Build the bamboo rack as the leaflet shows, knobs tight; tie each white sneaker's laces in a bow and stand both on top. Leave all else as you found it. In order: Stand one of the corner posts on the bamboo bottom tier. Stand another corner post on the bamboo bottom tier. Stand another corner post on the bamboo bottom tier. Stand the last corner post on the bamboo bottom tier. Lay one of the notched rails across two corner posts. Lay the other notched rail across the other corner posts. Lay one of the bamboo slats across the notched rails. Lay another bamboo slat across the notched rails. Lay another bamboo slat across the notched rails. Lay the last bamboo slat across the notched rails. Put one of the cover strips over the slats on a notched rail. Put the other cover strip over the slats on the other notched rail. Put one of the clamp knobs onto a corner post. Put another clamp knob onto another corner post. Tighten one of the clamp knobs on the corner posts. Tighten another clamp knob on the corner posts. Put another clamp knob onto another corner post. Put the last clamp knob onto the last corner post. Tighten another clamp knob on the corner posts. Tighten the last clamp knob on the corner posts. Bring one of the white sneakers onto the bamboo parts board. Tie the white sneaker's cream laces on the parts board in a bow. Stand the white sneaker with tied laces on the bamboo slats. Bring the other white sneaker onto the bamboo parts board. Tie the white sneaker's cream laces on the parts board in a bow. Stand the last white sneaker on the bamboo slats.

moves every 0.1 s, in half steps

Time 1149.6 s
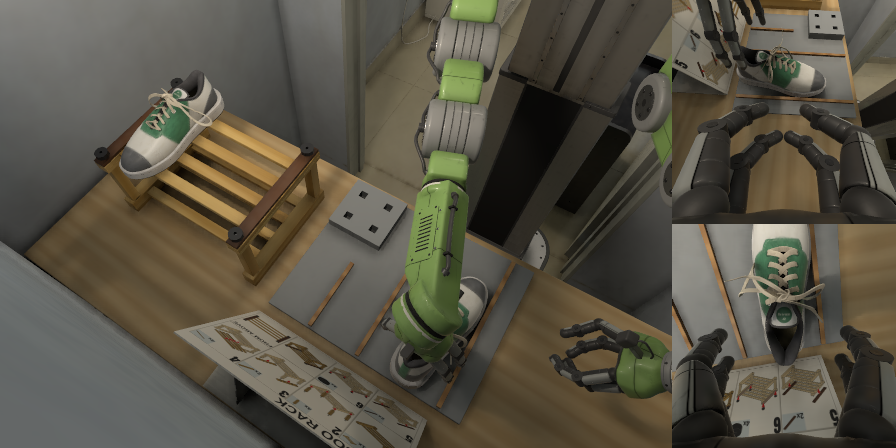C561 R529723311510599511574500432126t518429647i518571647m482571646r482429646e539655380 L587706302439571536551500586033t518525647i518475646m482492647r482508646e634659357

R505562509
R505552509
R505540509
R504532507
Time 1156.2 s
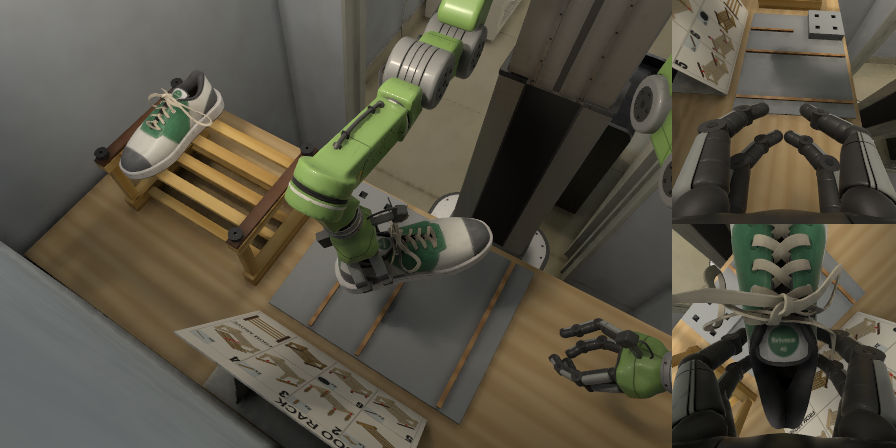C561 R504690341529596504517499401069t518456646i518540646m482543646r482457646e526644404 L587706302439571536551500586033t518525647i518475646m482492647r482508646e634659357

R436472551502538499500
R439480552502538499500
R442486553502538499500
R442486553502538499500
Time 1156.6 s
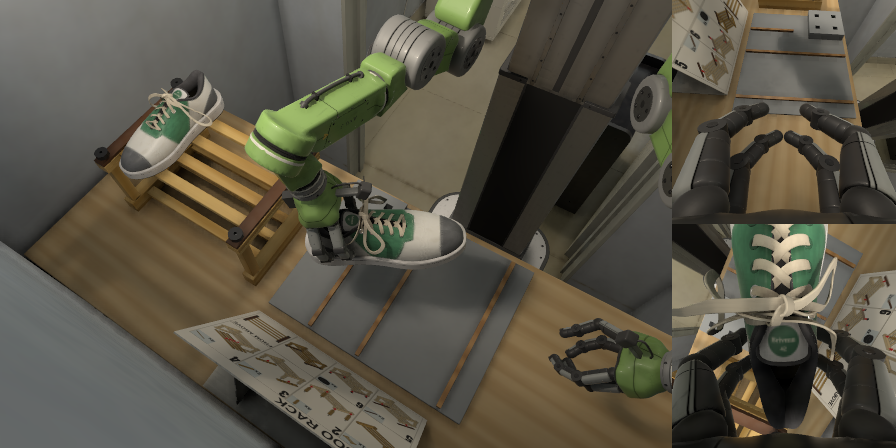C561 R491686351529596497489500401069t518456646i518540646m482543646r482457646e522641412 L587706302439571536551500586033t518525647i518475646m482492647r482508646e634659357

R441486551501538497500
R443488550501538497500
R443488552500538500500
R445488551500538500500
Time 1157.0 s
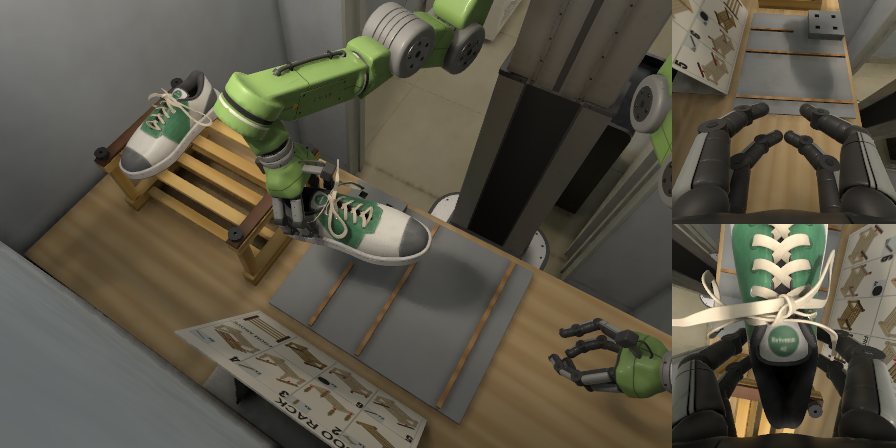C561 R480684360528596490464501407069t518456646i518540646m482543646r482457646e518641419 L587706302439571536551500586033t518525647i518475646m482492647r482508646e634659357

R448488552500538500500
R453490549500538500500
R458492549500538500500
R464492548499536498500
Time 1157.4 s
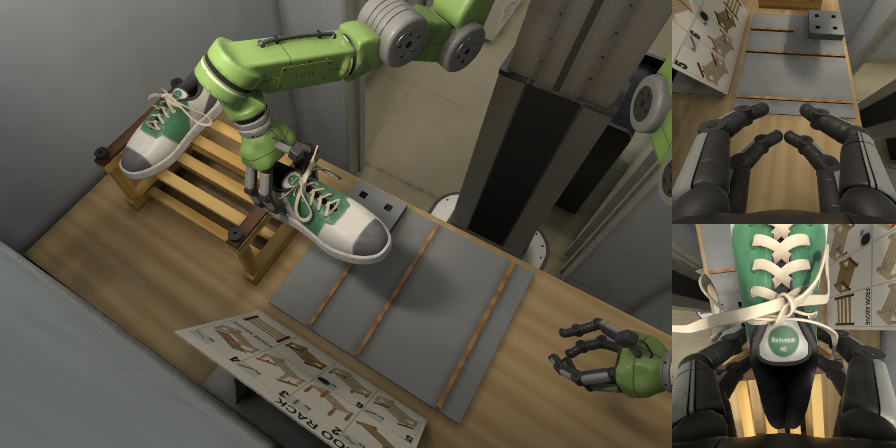C561 R468683372522596482437500422069t518456646i518540646m482543646r482457646e516641426 L587706302439571536551500586033t518525647i518475646m482492647r482508646e634659357

R468496548499538498500
R472496546500538500500
R475498547500538500500
R476496546500538500500
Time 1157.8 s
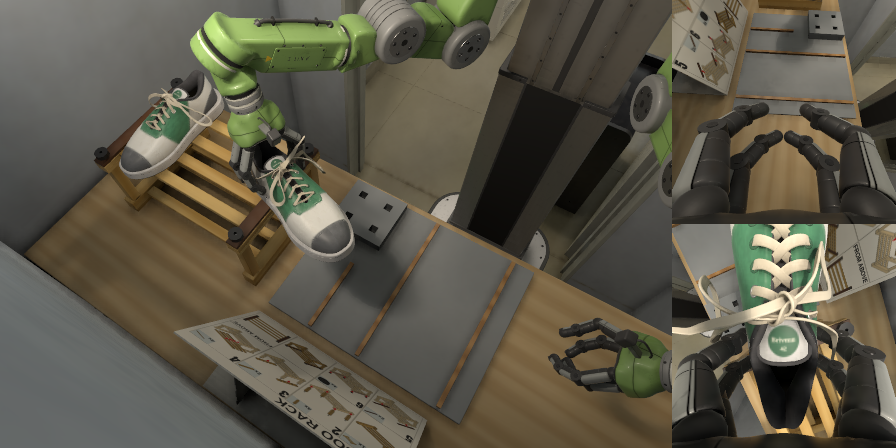C561 R462682380517596477420500440069t518456646i518540646m482543646r482457646e516645431 L587706302439571536551500586033t518525647i518475646m482492647r482508646e634659357

R478498545499538498500
R478498545499538498500
R476498546500538500500
R476498546500538500500
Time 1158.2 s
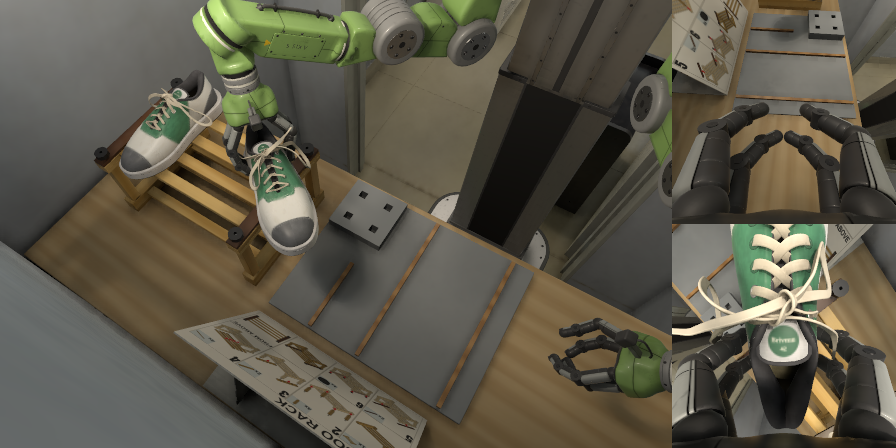C561 R456683391510596473405501469069t518456646i518540646m482543646r482457646e517649436 L587706302439571536551500586033t518525647i518475646m482492647r482508646e634659357

R480498544500536500500
R482498543498538501500
R485498541498538501500
R487500540500538500500
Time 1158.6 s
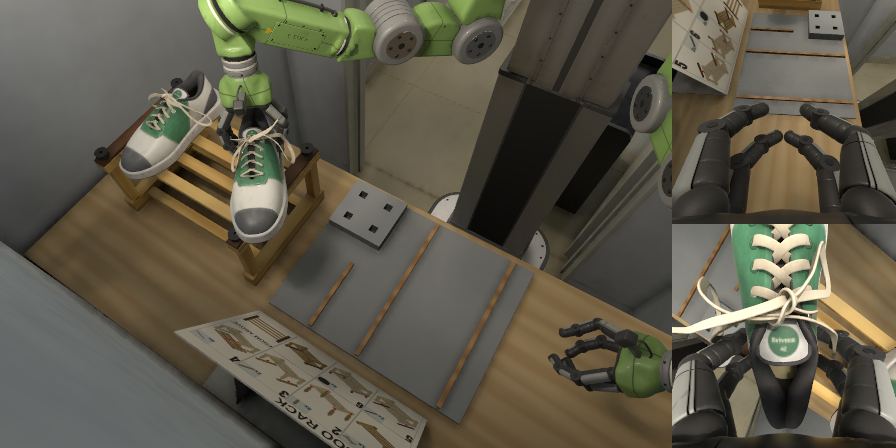C561 R451683399501596471400500496069t518456646i518540646m482543646r482457646e518653440 L587706302439571536551500586033t518525647i518475646m482492647r482508646e634659357

R489500540500538500500
R492500538500538500500
R493500539500538500500
R494502537500538500500
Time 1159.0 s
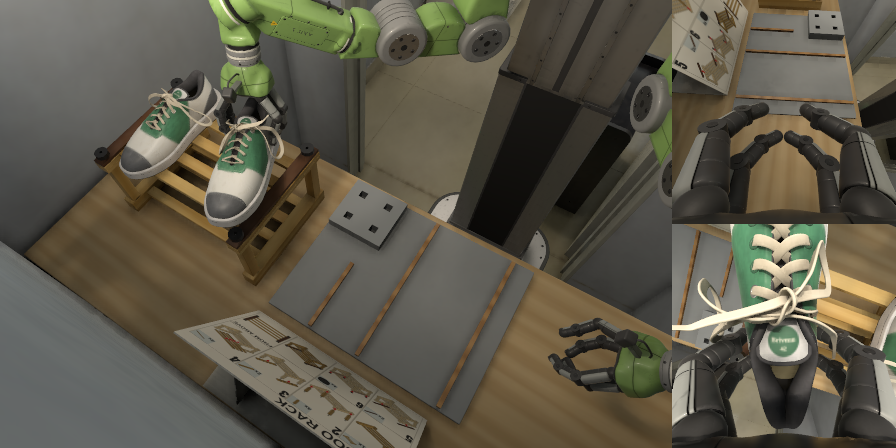C561 R449684408494596473403500524069t518456646i518540646m482543646r482457646e521656443 L587706302439571536551500586033t518525647i518475646m482492647r482508646e633659357

R494504537500538500500
R495510534502536499500
R497524529507532496500
R500536522511528494500
